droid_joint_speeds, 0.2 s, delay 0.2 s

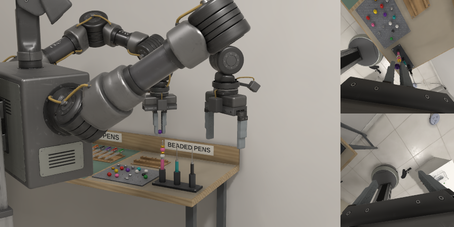R joints 143 46 -128 122 -75 31 158, 427 -347 278, 0 0 -100, 0 -100 0, 110. L joints 117 12 -115 94 -69 25 60, 538 108 194, 0 0 -100, 93 -36 0, 14. Torso joints 669. Camera -478 -1349 640, 58 79 -21, 81 -59 -1

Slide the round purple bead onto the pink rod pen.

[0.00, 0.01, -0.01, -0.01, 0.00, 0.00, -0.01, 0.00, 0.00, -0.02, -0.01, -0.03, -0.01, 0.02, -0.04, 0.90, 0.000]
